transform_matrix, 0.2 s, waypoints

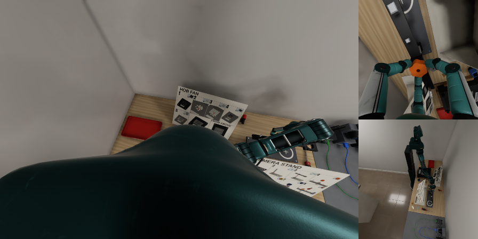R 347 -492 1064, 0 0 -100, -62 78 0, 35, tips 0 -25 152, 22 13 152, -23 13 152. Base. Camera 88 9 1691, 40 7 -91, 17 -99 0
matrix: -0.781 -0.624 -0.002 0.347 -0.624 0.781 0.000 -0.492 0.001 0.001 -1.000 1.064; gripper: 0.035; thumb: 0.000 -0.025 0.152; index: 0.022 0.013 0.152; middle: -0.023 0.013 0.152
base: 0.000 0.000 0.000

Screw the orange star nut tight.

matrix: -0.732 -0.681 -0.002 0.347 -0.681 0.732 0.000 -0.491 0.001 0.001 -1.000 1.064; gripper: 0.036; thumb: 0.000 -0.027 0.152; index: 0.023 0.013 0.151; middle: -0.024 0.014 0.152
